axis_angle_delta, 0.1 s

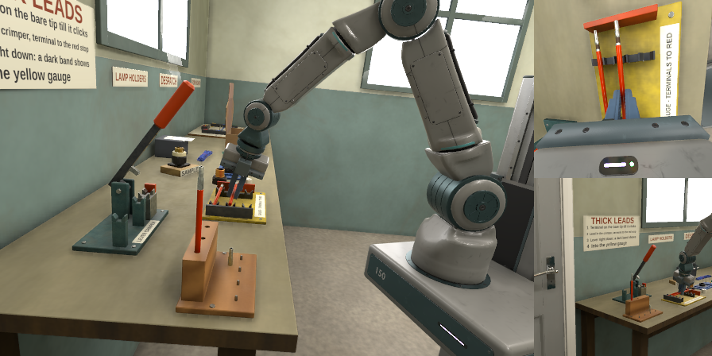R 463 -327 42, 17 -28 -94, -92 30 -26, 7. Base. Camera 668 482 312, -33 -91 -26, -94 32 10

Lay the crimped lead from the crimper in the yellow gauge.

position: 0.0 0.1 -0.9; gripper: 0.0
base: 0.0 0.0 0.0
